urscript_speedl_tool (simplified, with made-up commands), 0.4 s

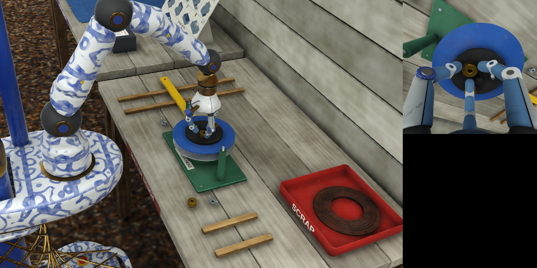R 64 921 1230, 0 100 0, -40 0 92, 33, tips 0 -24 146, 21 12 147, -21 12 146. Base. Camera 1063, 4 61 79, 100 -6 0

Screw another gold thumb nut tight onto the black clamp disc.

speedl(in_tool([0.000, 0.000, 0.009, -0.01, 0.00, -2.21]), a=5)
rq_move(196)
set_thumb([0.000, 0.000, 0.000])
set_index([0.000, 0.000, 0.000])
set_middle([0.000, 0.000, 0.000])
set_base([0.000, 0.000, 0.000])
